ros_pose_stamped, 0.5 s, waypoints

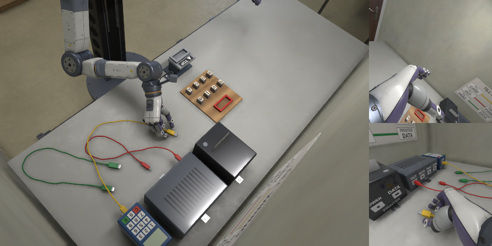R 627 -305 21, 59 21 -78, 33 -94 0, 17, tips 15 23 125, 15 68 126, 6 43 74, -10 40 66, -22 39 59. L 560 67 377, 65 -69 -30, -72 -70 5, 96, tips 15 12 123, 21 -106 124, 4 -106 125, -13 -107 122, -28 -104 102. Camera 931 -726 978, -26 44 -86, 73 67 13
right_pose: {position: {x: 0.6271, y: -0.3046, z: 0.0213}, orientation: {x: -0.931, y: -0.158, z: -0.325, w: 0.057}}
right_gripper: {position: 0.0174}
right_thumb: {thumb_x: 0.0151, thumb_y: 0.0232, thumb_z: 0.1248}
right_index: {index_x: 0.0152, index_y: 0.0680, index_z: 0.1258}
right_middle: {middle_x: 0.0063, middle_y: 0.0433, middle_z: 0.0741}
right_ring: {ring_x: -0.0100, ring_y: 0.0403, ring_z: 0.0660}
right_little: {little_x: -0.0216, little_y: 0.0391, little_z: 0.0593}
left_pose: {position: {x: 0.5598, y: 0.0673, z: 0.3771}, orientation: {x: 0.750, y: -0.299, z: 0.535, w: 0.249}}
left_gripper: {position: 0.0960}
left_thumb: {thumb_x: 0.0150, thumb_y: 0.0120, thumb_z: 0.1231}
left_index: {index_x: 0.0211, index_y: -0.1056, index_z: 0.1242}
left_middle: {middle_x: 0.0039, middle_y: -0.1062, middle_z: 0.1253}
left_ring: {ring_x: -0.0126, ring_y: -0.1069, ring_z: 0.1215}
left_little: {little_x: -0.0282, little_y: -0.1044, little_z: 0.1022}

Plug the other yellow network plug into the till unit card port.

right_pose: {position: {x: 0.6284, y: -0.3042, z: 0.0136}, orientation: {x: -0.931, y: -0.152, z: -0.327, w: 0.054}}
right_gripper: {position: 0.0000}
right_thumb: {thumb_x: 0.0148, thumb_y: 0.0342, thumb_z: 0.1250}
right_index: {index_x: 0.0158, index_y: 0.0556, index_z: 0.1259}
right_middle: {middle_x: 0.0062, middle_y: 0.0434, middle_z: 0.0743}
right_ring: {ring_x: -0.0101, ring_y: 0.0405, ring_z: 0.0655}
right_little: {little_x: -0.0215, little_y: 0.0391, little_z: 0.0585}
left_pose: {position: {x: 0.5591, y: 0.0672, z: 0.3776}, orientation: {x: 0.749, y: -0.300, z: 0.535, w: 0.249}}
